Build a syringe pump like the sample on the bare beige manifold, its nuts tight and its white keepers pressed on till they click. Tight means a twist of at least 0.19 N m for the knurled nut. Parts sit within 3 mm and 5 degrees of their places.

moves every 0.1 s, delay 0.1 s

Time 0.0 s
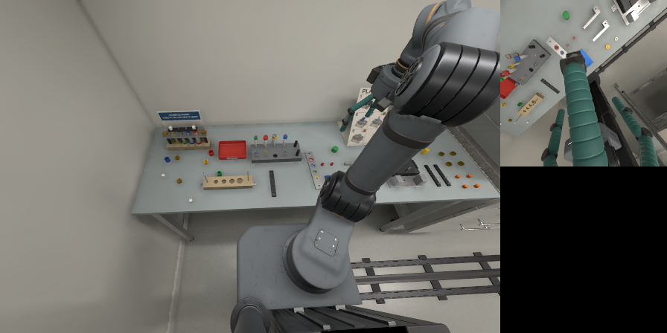C558 R596615357500600500600500504128e567539306

hold
B500500505
B500500518
B500500535
B500500550
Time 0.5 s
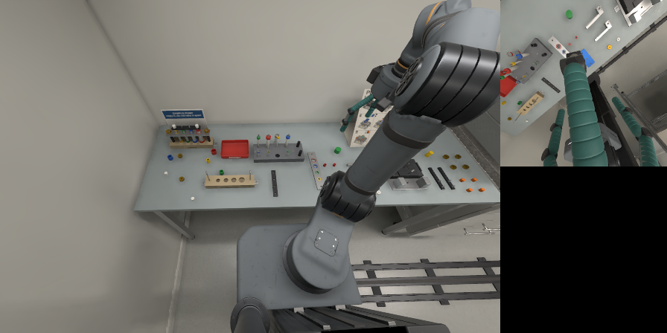C558 R596615357500600500600500504128e566539306

B500500560
B500500565
B500500564
B500500558
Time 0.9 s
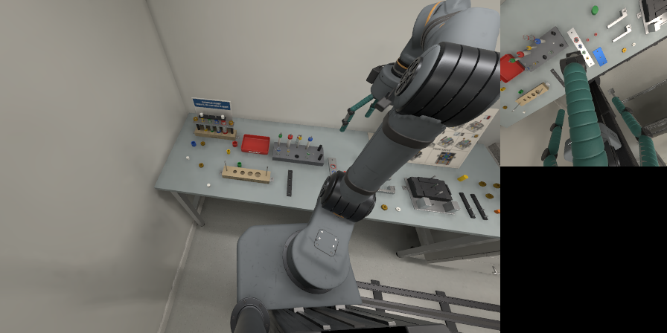C558 R596615357500600500600500504128e568539305

B500500547
B500500533
B500500515
hold
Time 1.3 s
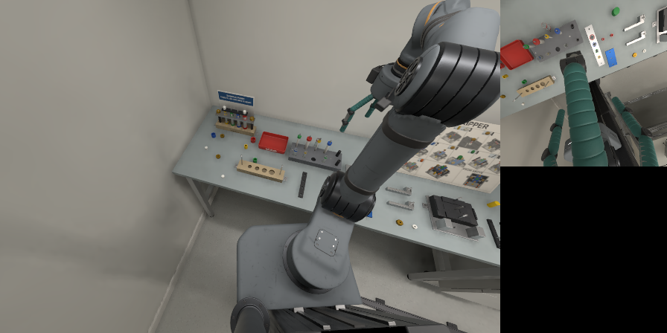C558 R596615357500600499600500504128e567539306

hold
R500500500500500500500 B500500501
R497501504
R493504511500499500500
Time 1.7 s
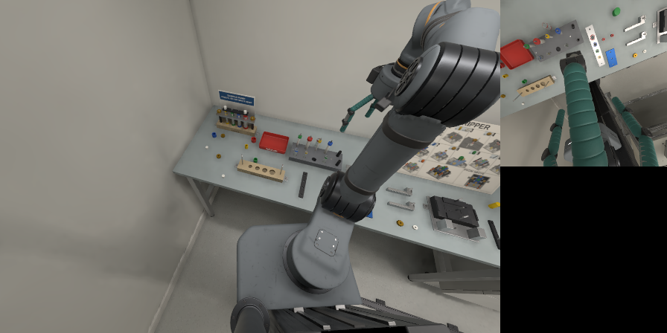C558 R595615358500600500600500504128e566539307

R488508518500498500500e503502512
R482511526500498500500e504503516
R475514532500497500500e501504521
R465519536500496500500e498506526
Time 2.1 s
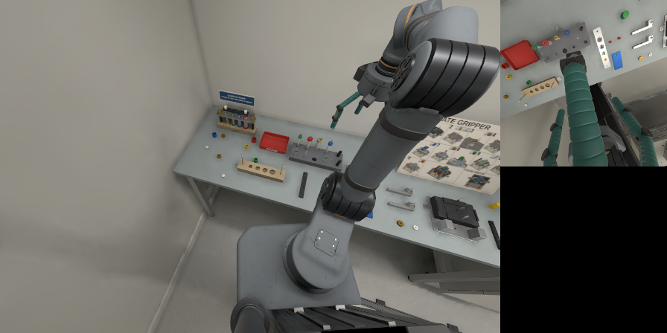C558 R588620368500600499600500507128e567541314

R455522539501496500500e493508528
R446525538501496500500e488510529
R438528534501496500500e483512530
R430530529502496500500e477513528
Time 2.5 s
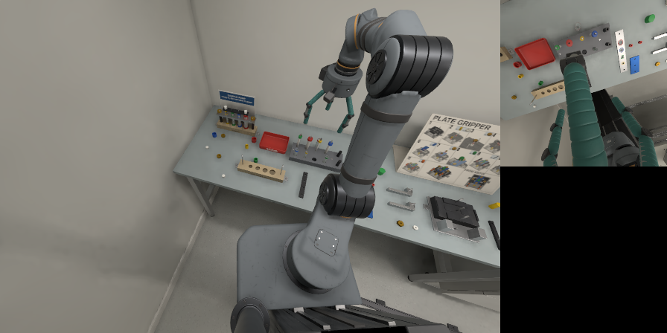C558 R569629383501600498599499512128e564544325

R425532522502496501500e472515524
R424532513502496501500e469516520
R426531505502496502500e468516515
R430530498502496502500e468516510
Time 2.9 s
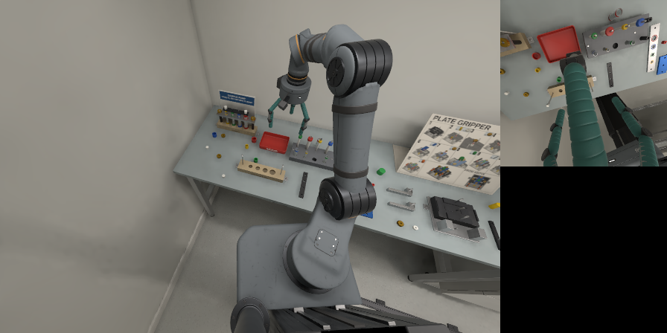C558 R537643391502600499598498518128e552551337

R438527493501497502500e470515507
R447523490501497502500e474512503
R459519489e480510500
R472513491e486507499
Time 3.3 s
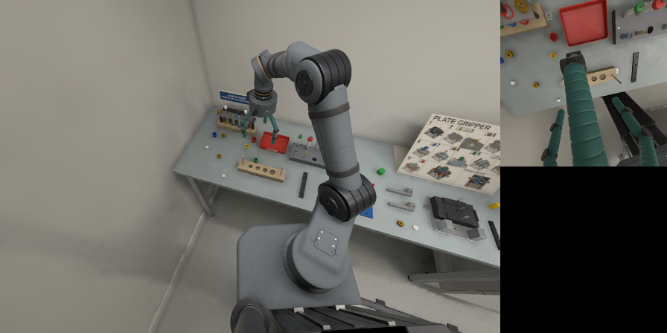C558 R510656388501600500597499523128e536559341

R486506495e494504499
R495502498500499501500
hold
hold
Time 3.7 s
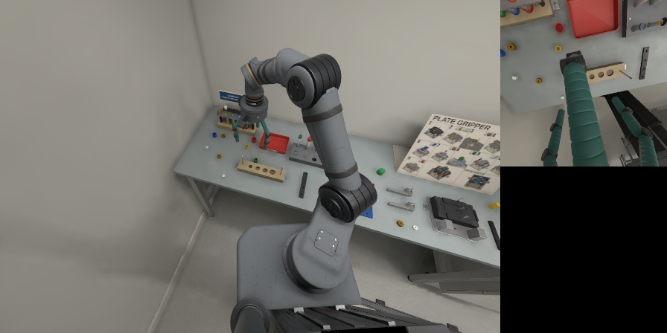C558 R506658387500600500597500523128e534560341

hold
R500502500500500500460
R501509501500500500460
R502519502500500500460
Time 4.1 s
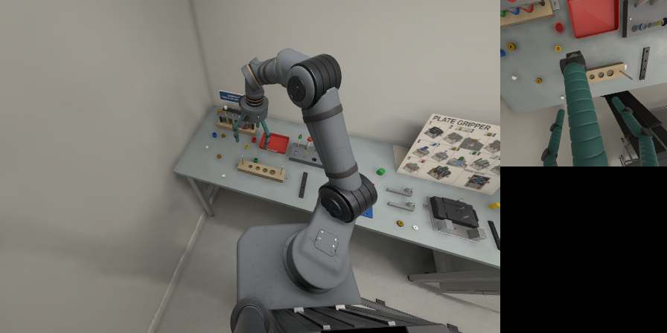C558 R506659387500600500597500523124e534561342

R504533503500501500460
R505543503501501500460
R505549503501501500460
R505550503501501501460
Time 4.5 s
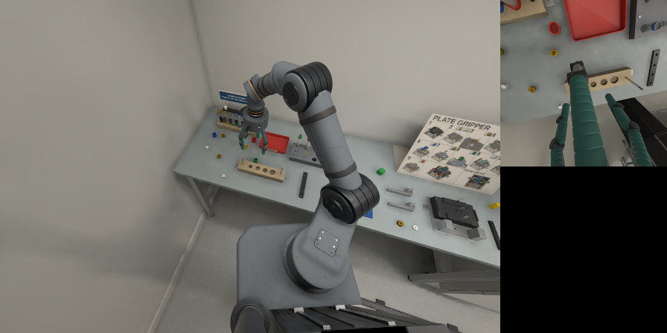C558 R508674388501600500598499522095e533566345

R504545503501500501460
R503537502501500500460
R502525501501500500466
R501515501
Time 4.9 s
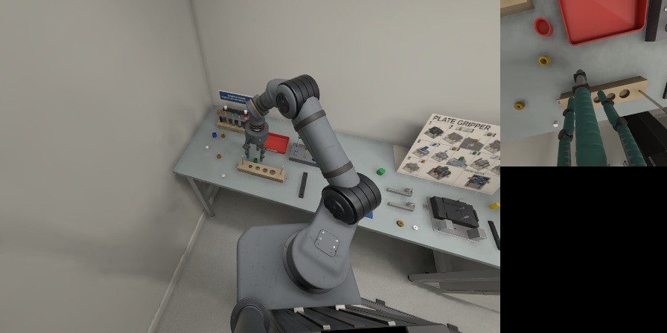C558 R509693389501600500598499522059e531577351

R501507500
R500502500
R500501500
hold
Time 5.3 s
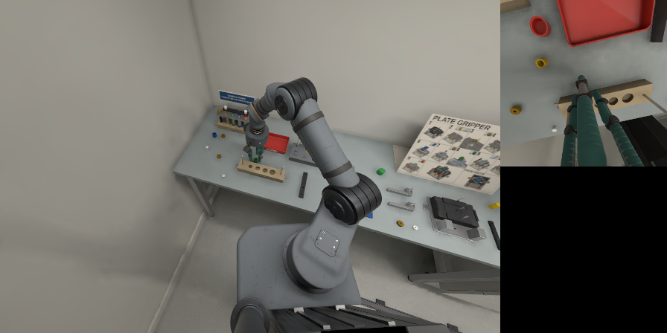C558 R510695389500600501598500522038e530580352

hold
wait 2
R500504499499501500500
R499508499
R499510499
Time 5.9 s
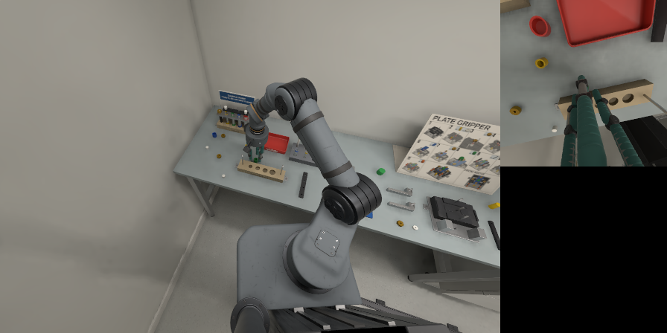C558 R510696389500600500598500521038e530580352

R500509500500500501500
R500506500
R501503500
hold
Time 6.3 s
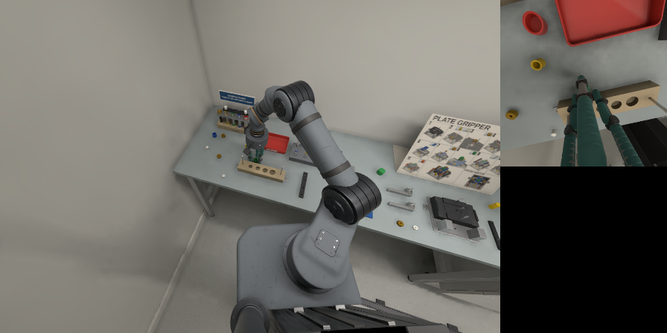C558 R509700389500600500598501521038e530583353

hold
R500500500500500500475
hold
hold
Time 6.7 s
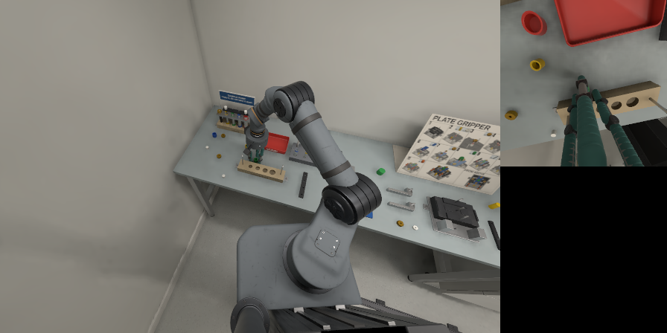C558 R510700389500600500598501521032e530583354

hold
hold
hold
hold
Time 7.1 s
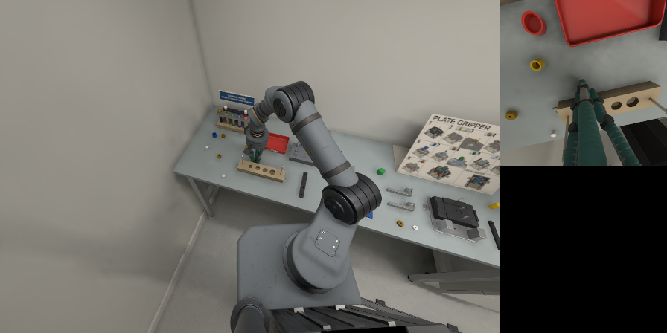C558 R510700389499600500598501521020e530583354

hold
R500500500500500500490
hold
hold
hold
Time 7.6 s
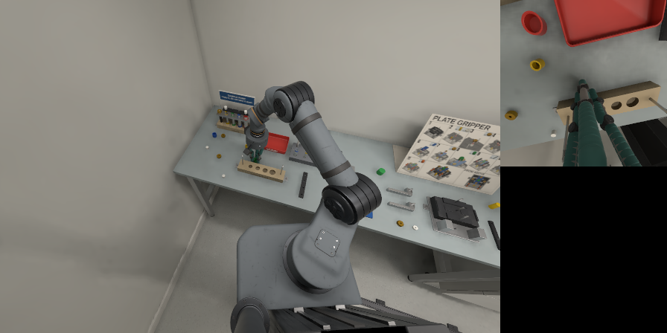C558 R510700389499600500598501521020e530583354

hold
R500494500
R500488499
R501481495
R501477491
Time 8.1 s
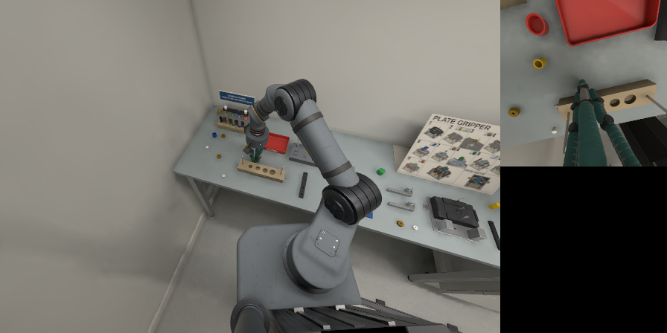C558 R510697388499600500598501521020e530581353

R502478485
R503483481
R503489481e506489485
R502494483
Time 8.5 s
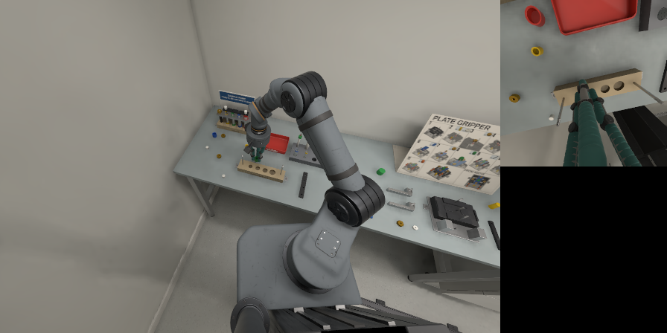C558 R511687381499600500598500521020e533571345

R503498482
R503500482500500500500
R502504488
R500506495
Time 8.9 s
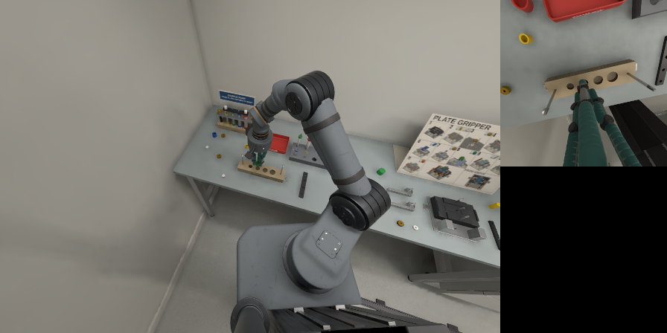C558 R512687374499600501598500521020e534569341

R500505499
R500503500
hold
R500501500
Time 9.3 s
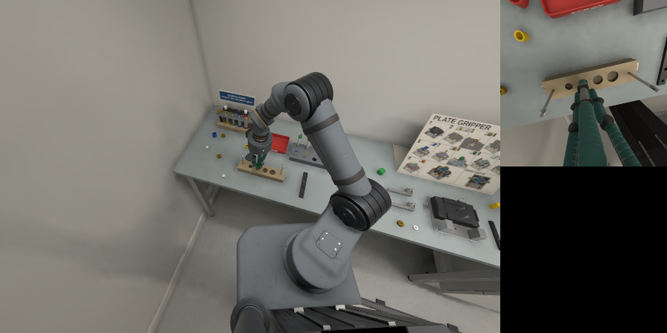C558 R512689373500600500598500521020e534570341

hold
hold
hold
hold
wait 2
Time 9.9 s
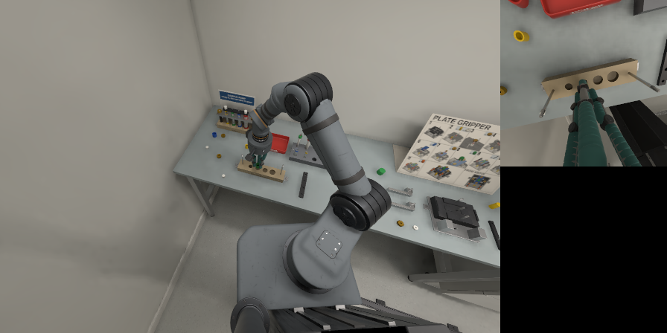C558 R512689373499600500598500521020e534570341

hold
R500505499500500499500
R500509499
R500508500
R500504501
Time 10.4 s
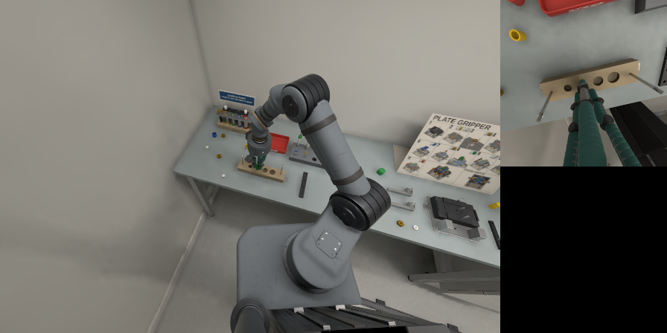C558 R512692373500600500598500521020e533572342

R500503500
R500503500
R500504500
R500504500
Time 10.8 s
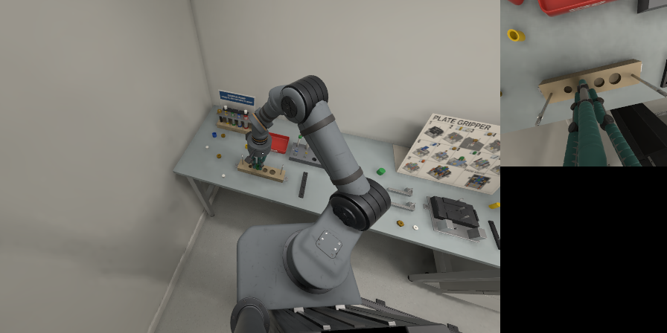C558 R512693373500600500598500521020e532573343

hold
hold
hold
R500502500
R500504500
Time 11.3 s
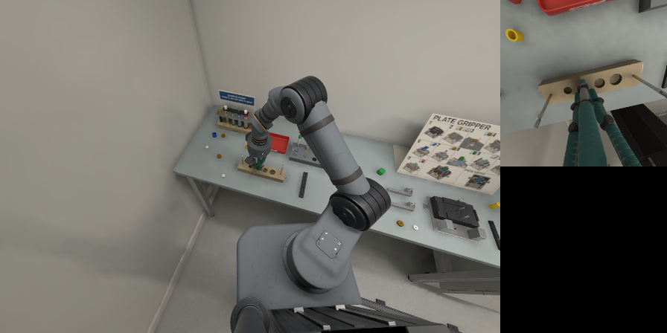C558 R512694373500600500598500521020e532573343

R500505500
R500504500499500500515
R500502499499500500508
R500501500500500500500
